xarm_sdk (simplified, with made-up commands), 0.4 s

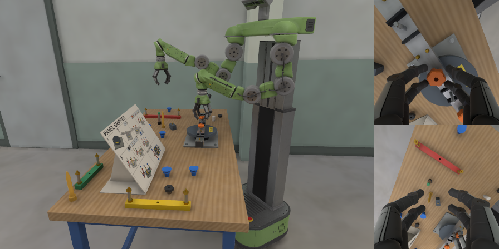R 492 -480 303, 0 0 -100, -100 7 0, 48, tips 19 -32 147, 18 32 147, -18 32 147, -18 -32 147. L 385 -103 121, 0 0 -100, -37 93 1, 34, tips 18 25 146, 18 -25 146, -18 -25 146, -18 25 146. Base. Camera 1126 1099 572, -44 -84 -33, -88 47 -2
right.set_servo_cartesian([491.6, -480.2, 302.5, 180.0, -0.1, -94.2])
right.set_gripper_position(322)
right.move_thumb(18.5, -32.0, 146.8)
right.move_index(18.4, 31.8, 146.7)
right.move_middle(-18.4, 32.0, 146.8)
right.move_ring(-18.4, -32.2, 146.8)
left.set_servo_cartesian([384.7, -103.3, 121.0, 179.7, -0.1, -158.2])
left.set_gripper_position(227)
left.move_thumb(18.3, 24.8, 146.1)
left.move_index(18.4, -25.0, 146.2)
left.move_middle(-18.4, -24.5, 146.1)
left.move_ring(-18.4, 24.7, 146.1)
base.move(0.0, 0.0, 0.0)

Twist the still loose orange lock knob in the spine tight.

right.set_servo_cartesian([491.5, -480.3, 302.8, 180.0, -0.1, -94.2])
right.set_gripper_position(325)
right.move_thumb(18.5, -32.1, 146.8)
right.move_index(18.4, 32.3, 146.7)
right.move_middle(-18.4, 32.1, 146.7)
right.move_ring(-18.4, -32.3, 146.8)
left.set_servo_cartesian([384.8, -103.2, 121.4, 179.5, 0.0, -107.6])
left.set_gripper_position(125)
left.move_thumb(18.3, 20.4, 145.1)
left.move_index(18.4, -18.4, 145.2)
left.move_middle(-18.4, -17.9, 145.2)
left.move_ring(-18.4, 18.1, 145.1)
base.move(0.1, 0.0, 0.0)
